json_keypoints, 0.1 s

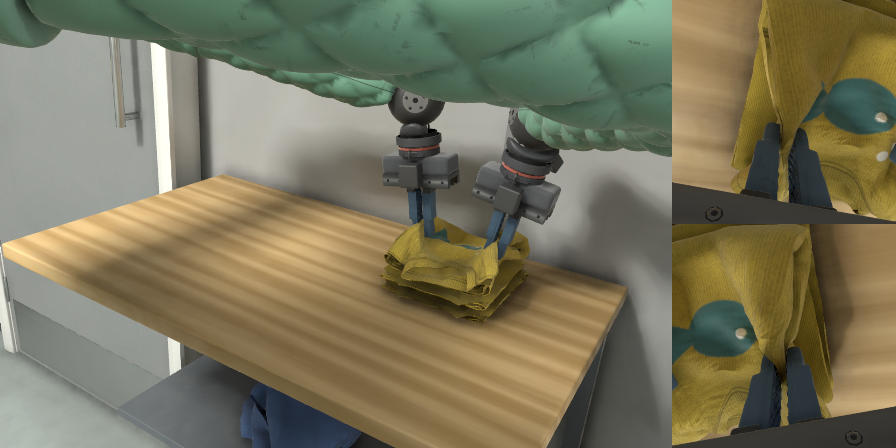R 855 -380 906, 0 17 -98, 4 -98 -17, 7. L 850 -261 908, 0 -17 -99, 4 -99 17, 9. Base. Camera -13 -658 1283, 78 51 -37, 56 -82 5
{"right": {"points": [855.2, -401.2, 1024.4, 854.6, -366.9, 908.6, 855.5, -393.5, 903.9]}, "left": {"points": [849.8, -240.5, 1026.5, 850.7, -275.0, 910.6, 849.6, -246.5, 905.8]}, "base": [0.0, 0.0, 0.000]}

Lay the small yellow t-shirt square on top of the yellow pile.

{"right": {"points": [855.9, -400.7, 1015.6, 855.3, -366.7, 899.7, 856.3, -392.5, 895.1]}, "left": {"points": [850.6, -240.6, 1018.1, 851.6, -274.9, 902.2, 850.5, -246.7, 897.4]}, "base": [0.0, 0.1, 0.000]}
